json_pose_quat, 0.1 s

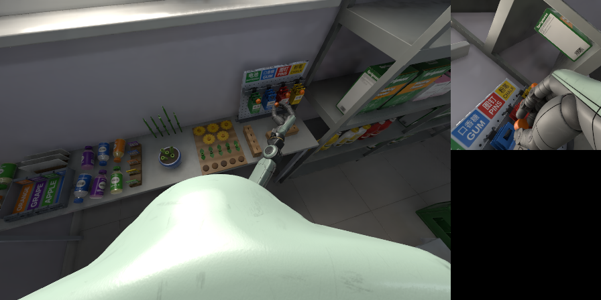R 624 -353 1058, 99 14 4, 13 -98 12, 14, tips 19 39 148, 31 72 150, 7 72 149, -14 51 67. Base. Camera 96 -9 1607, 50 -7 -87, -14 -99 0
{"arm": {"position": [0.624, -0.353, 1.058], "rotation": [0.006, -0.687, -0.089, -0.721], "gripper": 0.014, "thumb": [0.019, 0.039, 0.148], "index": [0.031, 0.072, 0.150], "middle": [0.007, 0.072, 0.149], "ring": [-0.014, 0.051, 0.067]}, "base": [0.000, 0.000, 0.000]}

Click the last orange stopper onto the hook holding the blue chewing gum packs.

{"arm": {"position": [0.625, -0.353, 1.057], "rotation": [0.008, -0.687, -0.088, -0.721], "gripper": 0.000, "thumb": [0.020, 0.052, 0.144], "index": [0.029, 0.064, 0.147], "middle": [0.007, 0.067, 0.146]}}
